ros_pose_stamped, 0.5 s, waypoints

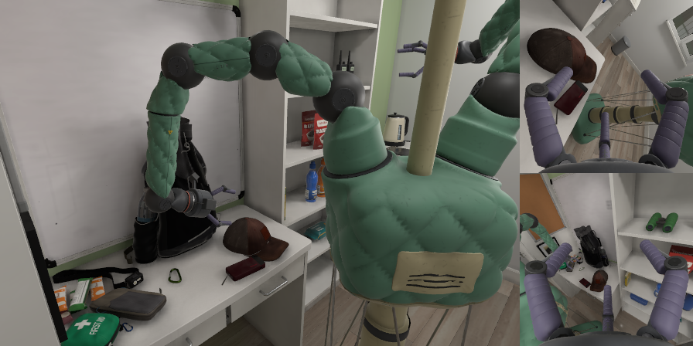R 473 -110 726, 18 98 -7, 91 -14 40, 102. L 195 482 266, 66 -63 -42, 10 -47 87, 102. Camera -683 329 706, 94 5 -34, 5 -100 0
right_pose: {position: {x: 0.4733, y: -0.1101, z: 0.7255}, orientation: {x: -0.455, y: -0.573, z: -0.602, w: 0.319}}
right_gripper: {position: 0.1019}
left_pose: {position: {x: 0.1952, y: 0.4819, z: 0.2658}, orientation: {x: 0.812, y: 0.223, z: 0.278, w: 0.462}}
left_gripper: {position: 0.1020}

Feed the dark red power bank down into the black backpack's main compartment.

right_pose: {position: {x: 0.4733, y: -0.1103, z: 0.7255}, orientation: {x: -0.455, y: -0.573, z: -0.603, w: 0.319}}
right_gripper: {position: 0.1020}
left_pose: {position: {x: 0.1742, y: 0.4784, z: 0.0986}, orientation: {x: 0.816, y: 0.285, z: 0.165, w: 0.475}}
